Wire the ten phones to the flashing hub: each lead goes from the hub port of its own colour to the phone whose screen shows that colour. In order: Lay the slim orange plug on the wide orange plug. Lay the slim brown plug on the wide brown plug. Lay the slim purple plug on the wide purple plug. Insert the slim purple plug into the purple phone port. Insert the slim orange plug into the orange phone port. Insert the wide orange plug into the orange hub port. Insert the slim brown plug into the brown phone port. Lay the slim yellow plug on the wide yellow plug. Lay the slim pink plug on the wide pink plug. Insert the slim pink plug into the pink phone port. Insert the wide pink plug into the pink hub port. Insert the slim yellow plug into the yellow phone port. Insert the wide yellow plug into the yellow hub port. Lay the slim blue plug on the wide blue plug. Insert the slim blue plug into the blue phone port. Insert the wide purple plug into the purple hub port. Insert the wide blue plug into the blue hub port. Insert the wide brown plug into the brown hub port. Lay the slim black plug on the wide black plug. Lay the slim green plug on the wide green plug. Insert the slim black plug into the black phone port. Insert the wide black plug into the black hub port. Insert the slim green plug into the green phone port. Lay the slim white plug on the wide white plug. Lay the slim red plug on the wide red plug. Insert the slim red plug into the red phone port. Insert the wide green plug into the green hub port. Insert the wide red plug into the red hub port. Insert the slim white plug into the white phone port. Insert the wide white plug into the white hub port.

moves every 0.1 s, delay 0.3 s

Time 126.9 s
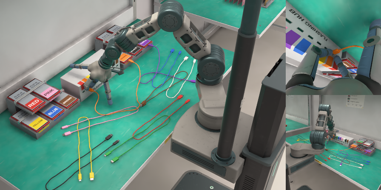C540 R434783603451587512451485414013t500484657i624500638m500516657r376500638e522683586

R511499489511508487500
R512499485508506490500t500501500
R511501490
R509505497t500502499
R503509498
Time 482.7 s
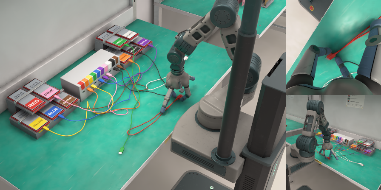C540 R537795600508599511421500561024t500478658i624500638m500522657r376500638e571673577

Rt500506500m500496500
Rt500506500m500496500
Rt500506500m500496500
Rt500506499m500496500
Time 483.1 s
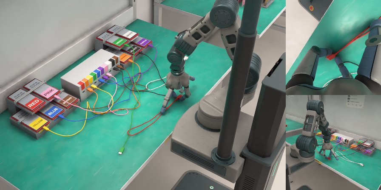C540 R536795600508599511421500561017t500483658i624500638m500519657r376500638e571673577

Rt500505497i500500501m500493497r501500501
Rt500505497i499500501m500492496r503500503
Rt500507497i497500503m500490495r505500504
Rt500507497i494500505m500489495r505500504
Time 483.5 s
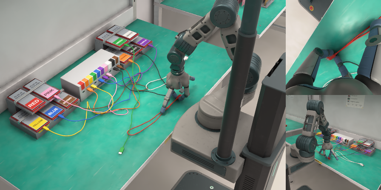C540 R536795600508599511421500561009t500488658i624500638m500516658r376500638e571673577

Rt500508496i494500505m500488494r504500503
Rt500509496i494500505m500487494r504500504
hold
R500498500t500510495i495500504m500485493r504500503
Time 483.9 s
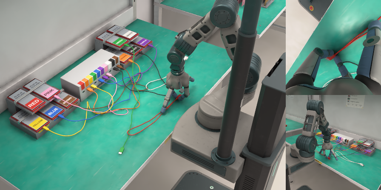C540 R536795600508599511421500561007t500488658i621500640m500515657r380500642e571673577

R497488499501499500500t500511494i495500504m500484492r501500500
R491477496501496500500t500512493i495500503m500483490
R475473490500491500500i497500502m500482490r503500502
R460475484500486499500t500513493i497500502m500480489
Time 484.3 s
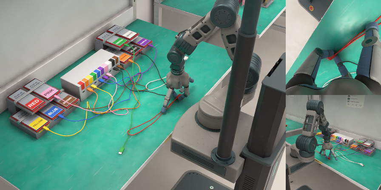C540 R536794600508599511421500561007t500489658i617500644m500515658r385500646e571673577

R449478480501482499500t500514492m500479488r504500503e478497506
R445481477501480499500
R444482478500480500500t500515491i498500501m500477486r503500502
R445483477500480500500
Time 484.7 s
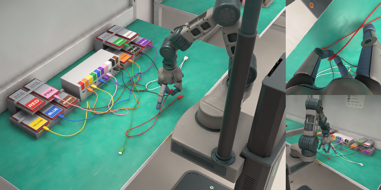C540 R524783595506599513412499548006t500490657i612500647m500515658r387500647e573670575

R445487477501480500500t500516490i498500502m500475484r503500502
R443492477501480500500
R442496477500479500500t500517490i497500502m500473483r502500501
R443499476500479501500t500518489i500500499m500472482r502500501
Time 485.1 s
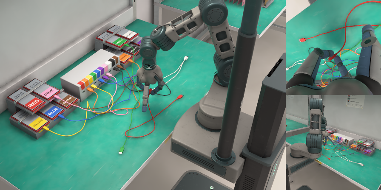C540 R500776585503599515402500519006t500490657i610500649m500515658r390500649e560670577

R443500477501479501500t500519489i501500499m500471481r502500501
R443500477501480501500t500519488i498500501m500470480r502500501e457517488
R442500476501480501500t500520488i496500502m500469479r502500501
R443500477501479501500t500521487i496500503m500468478r502500502
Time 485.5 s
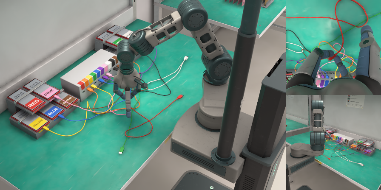C540 R476774574498599515401500489005t500490657i608500650m500515657r393500650e541674574

R442500477500479501500t500521486i497500502m500467477r502500502
R443500477500479501500t500522486i497500501m500466476r502500501
R443498477501479502500t500523485i498500501m500465475
R442498477501480502500i498500501m500464474
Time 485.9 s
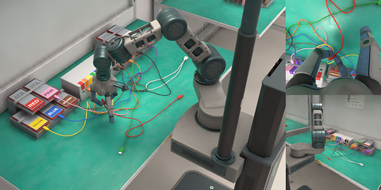C540 R451774564494599515409501459005t500490657i606500652m500514657r394500652e522681569

R442498477500480502500t500524484i498500501m500463473r502500501
R443498479500480501500t500524483m500463471r503500502
R446500486501483501500t500525483i498500501m500462471e459525483
R451503494501486502500t500526482i498500501m500461469r503500501
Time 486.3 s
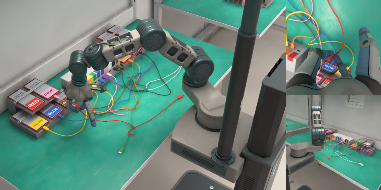C540 R427774553489599513425500434005t500490657i603500653m500514657r396500653e503689562

R462505505500492502500i498500501m500460468r502500501
R473505512
R483504512t500526481i498500501m500459467r502500501
R490503507
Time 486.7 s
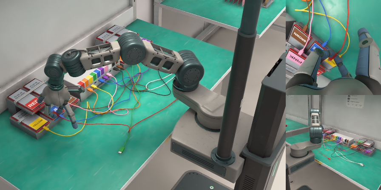C540 R405774547486598510443500418005t500490656i601500654m500514657r400500655e485699554

R496501504
R498500502
hold
R500500500
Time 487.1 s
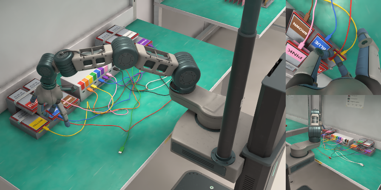C540 R398776551485598510444500417005t500491656i599500655m500514657r402500655e478703554

hold
hold
hold
hold
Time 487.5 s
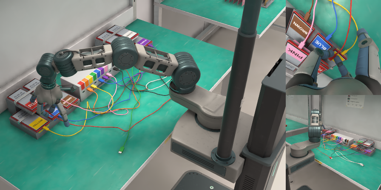C540 R398776551485598510444500417005t500491656i599500655m500514657r402500655e478703554

R492500508499500501500t500528480i499500501m500457463
R485501515498501502500t500529478m500455460
R486502515
R491500509t500530478i499500500
R493499504
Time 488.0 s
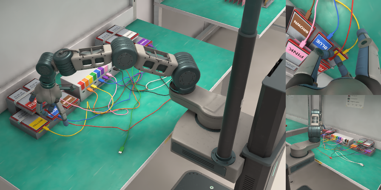C540 R396776553484598509444498417005t500491656i598500656m500514657r402500655e478704555

R494500504
hold
hold
R499499502
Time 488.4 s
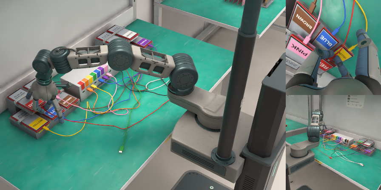C540 R392776557483598508443497418004t500491656i597500656m500514657r402500655e474707556

hold
hold
hold
R497499503
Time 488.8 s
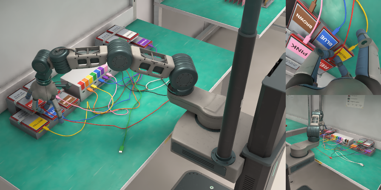C540 R391776557484598508443497418004t500491656i597500656m500514657r402500655e474707556

R496498504
hold
R496499504
R496499504
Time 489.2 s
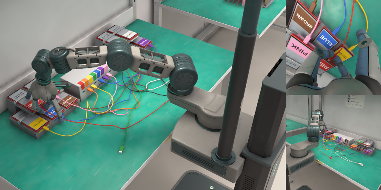C540 R391776557484598508443497418004t500491656i597500656m500514657r402500655e473707556

Rt500529478m500455459
R497499504
R501499501
R505499498
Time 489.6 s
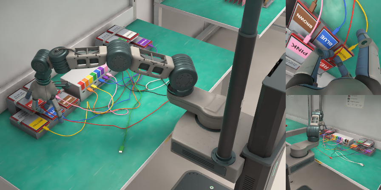C540 R391776557484598508443498418004t500491656i597500656m500514657r402500655e473707555

R505501497
R502503497
R499502499499500500500
R498501501
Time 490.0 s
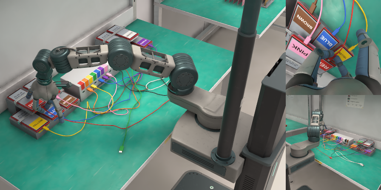C540 R392776557483598508443497418004t500491656i597500656m500514657r402500655e474706556

R497500503
R496500503
R496500503
R496499504
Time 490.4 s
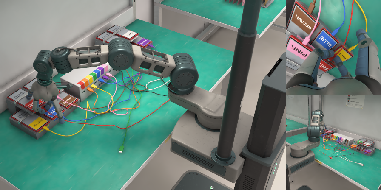C540 R392777557483598507443496418004t500491656i597500656m500514657r402500655e475706557

hold
hold
R497499503
hold
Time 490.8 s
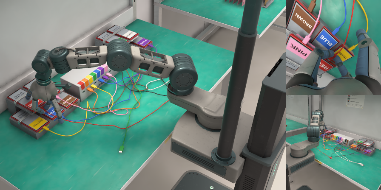C540 R391777557484598507443497418004t500491656i597500656m500514657r402500655e473707556

hold
R496498503
R495497504
hold
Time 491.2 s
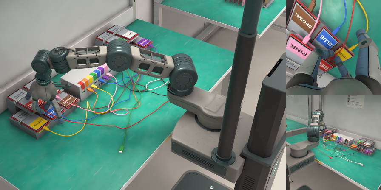C540 R391777557484598507443497418004t500491656i597500656m500514657r402500655e473708556

R495498505
hold
R496499504
hold
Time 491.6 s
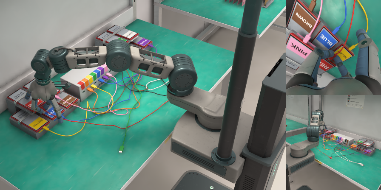C540 R391776557484598507443497418004t500491656i597500656m500514657r402500655e473708556

R495499505
R494498507
hold
hold
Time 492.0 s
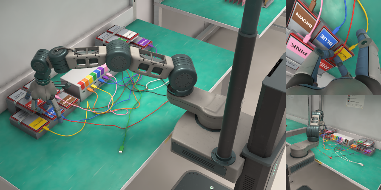C540 R391776557484598507443497418004t500491656i597500656m500514657r402500655e472708556

R494499506
hold
hold
R493498507
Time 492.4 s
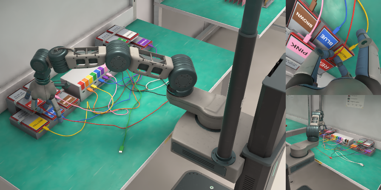C540 R391776557485599507443497418004t500491656i597500656m500514657r402500655e472708556

R492498508
Rt500530477m500455461
hold
hold
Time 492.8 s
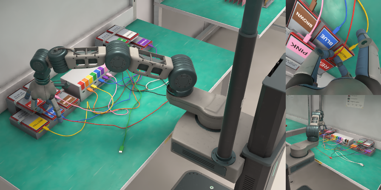C540 R390776557485599507443497418004t500490656i597500656m500514657r402500655e472708556

hold
R496499505t500517490m500474484
R497499503t500499500m500499500
R498499502t500498500m500502500
R499499501t500497500m500503500
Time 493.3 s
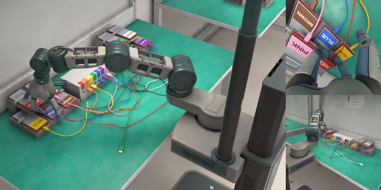C540 R390776558485599507443497418004t500491656i597500656m500514657r402500656e471709556

R501499498m500502499
R503498496e502500499
R508498493t500498500i502500499r498500499e506497500
R513497490t500493500i506500497m500504500r494500497e513492501
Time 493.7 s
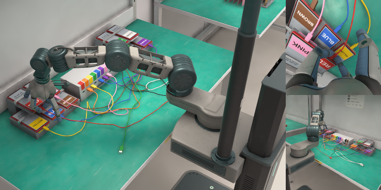C540 R389776558483598507443496418011t500488657i597500656m500517658r402500656e472708556

R519491487t500491500i514500492r486500492e516485500
R521485485t500494500i515500491r485500491e519483499
R518483488i514500491m500502500r486500490
R513485493i511500492r488500491
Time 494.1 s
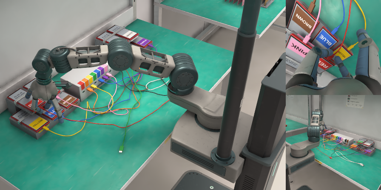C540 R393775556483598507443496418016t500484657i599500655m500519657r400500655e475706556

R506492497i509500493r491500493
Ri507500494r494500495
Rt500499501i505500496r496500497
R500500500
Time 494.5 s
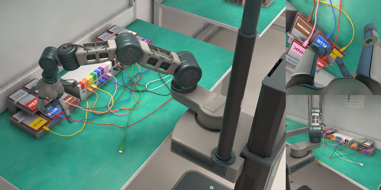C540 R400769551483598508443496418025t500478657i614500646m500522657r385500645e482699556

R502500499500498500500t500505500i502500498m500495500
R512501494500490500500i501500499
R525503488501481500500t500505500m500495500
R540504482501470500500t500505500m500495500
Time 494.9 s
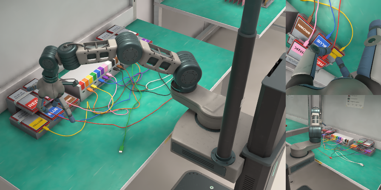C540 R400768550483598507443496418026t500477658i623500639m500522657r376500638e482699556

R550505476500461500500t500505500m500495500
R555506473500457499500t500504498i499500501m500494497
R556507472500456499500t500512493i496500503m500481489r503500502e541485509
R556507472500455499500t500504498i499500501m500493497r501500500
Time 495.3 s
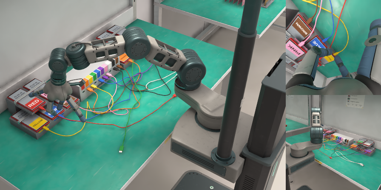C540 R410769545481598504467498406014t500484658i624500638m500517657r376500638e492694559

R557507473500455499500t500509496i497500503m500487493r504500503
R556507472500455500500t500503499i493500505m500496498r507500505
R555507472500455500500t500498502m500503502
R556507472500455500500i493500505m500504502r506500505
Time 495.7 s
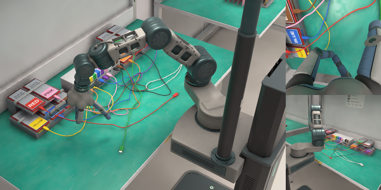C540 R434772534483598493530499405000t500491654i622500640m500507653r378500640e510686562

R553507474500457499500t500496502i508500494m500506503r493500495
R542505479500466499500i506500496r494500496
R529503485500476500500t500498501i506500495m500503502r493500494
R518502491500486500500i503500497m500501501
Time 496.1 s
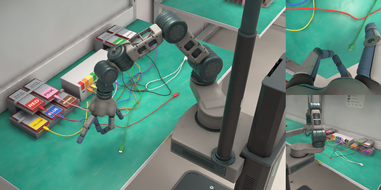C540 R458775522489598484583500444000t500490656i615500645m500509655r385500644e523680563

R510502495500492499500
R504501498500496499500
R502500499
hold
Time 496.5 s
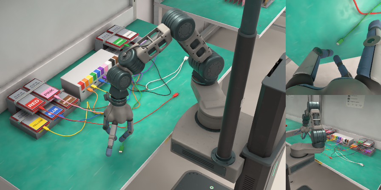C540 R472777515496598482598501479007t500487657i622500639m500513657r377500639e528678562

hold
hold
R500509508500499500500e503505502
R501520516e500507503
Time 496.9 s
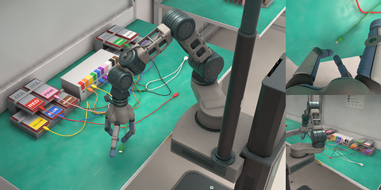C540 R474777515497598482599500483007t500487658i624500638m500513657r376500638e528678561

R502530517500499500500e495510501
R501535513e491510499
R501530507
R500520502
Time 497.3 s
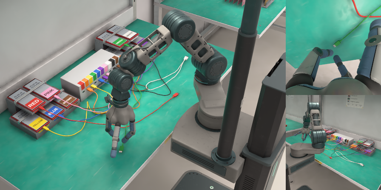C540 R474783519497598482599500484007t500487658i624500638m500513657r376500638e528679562

R500511500
R500506500
R500503500
hold
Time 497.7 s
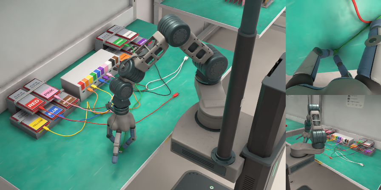C540 R474793521497598482599500485007t500487658i624500638m500513657r376500638e524683561

hold
hold
Rt500505497i498500502m500492496r502500502
Rr503500503
Ri497500503r504500503
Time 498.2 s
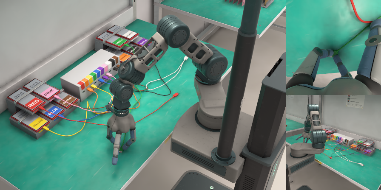C540 R474795521497598483599500485007t500487657i624500637m500513657r376500638e523684560

Rt500503499i496500504m500496498r504500504
Rt500503499i494500505m500495497r504500503
Rt500504498i493500506m500493496r504500503
Ri494500505m500492496
